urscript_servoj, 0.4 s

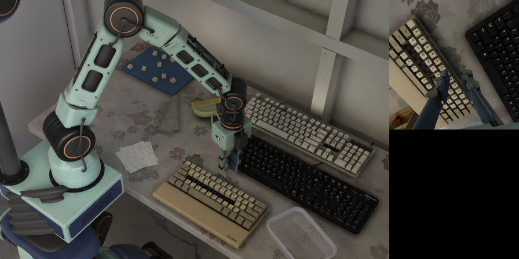R joints 21 25 -27 116 16 43 -131, 334 -298 76, 0 0 -100, 96 -29 0, 23. Torso joints 252. Base. Camera -599 -873 1332, 56 42 -71, 60 -80 0
servoj([0.3727, 0.4301, -0.4731, 2.0285, 0.2778, 0.7461, -2.2896])
rq_move(213)
set_torso([0.252])
set_base([0.000, 0.000, 0.0000])

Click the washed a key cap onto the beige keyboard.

servoj([0.0419, 0.4258, -0.5297, 2.0468, 0.3104, 0.7488, -1.5962])
